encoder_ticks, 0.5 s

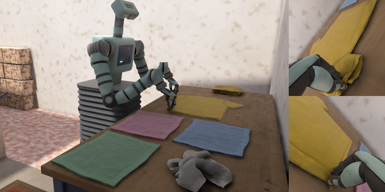R joints 26 15 -17 116 41 -114 66, 491 -151 824, 0 0 -100, 100 -1 0, 0, tips 13 31 106, 18 43 106, 3 42 105. L joints 13 21 -19 134 48 -113 58, 403 159 826, 0 0 -100, -98 22 0, 0, tips 12 -31 105, 18 -41 105, 3 -40 105. Torso joints 221. Base. Camera 909 -1362 1214, -42 87 -25, 90 44 1
2344,2217,1851,3363,2511,751,2799,0,13,31,106,18,43,106,3,42,105,2196,2293,1833,3568,2599,757,2713,0,12,-31,105,18,-41,105,3,-40,105,221,0,0,2048

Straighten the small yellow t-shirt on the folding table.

2327,2220,1843,3396,2518,727,2819,0,19,75,78,15,15,89,5,29,98,2171,2267,1823,3601,2564,713,2763,0,19,-72,79,14,-15,89,5,-26,97,220,0,0,2048
